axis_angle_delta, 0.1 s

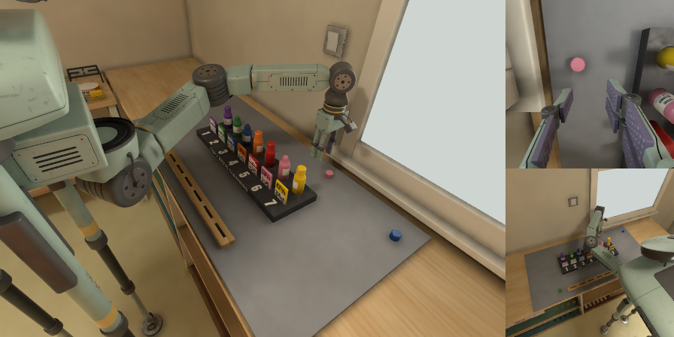R 823 -52 113, -1 0 -100, -100 -1 1, 46. Base. Camera 244 -501 606, 43 64 -64, 84 -54 2

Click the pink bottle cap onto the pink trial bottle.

position: 1.8 -2.5 -2.9; rotation: -0.15 -0.99 0.03 0.6
